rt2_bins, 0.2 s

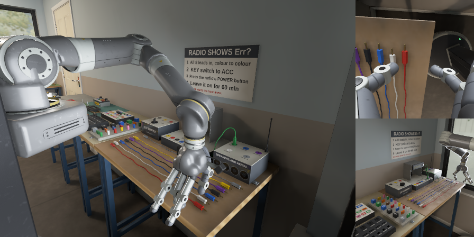R 229 -385 914, 0 0 -100, -89 45 0, 65, tips 0 -45 170, 30 119 162, 0 43 172, -30 125 157. Base. Camera -263 -507 1323, 90 32 -29, 34 -94 1

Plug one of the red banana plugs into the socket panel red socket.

0 128 128 128 128 128 128 147 128 128 128 128 129 127 128 128 128 128 128 128 128 128 128
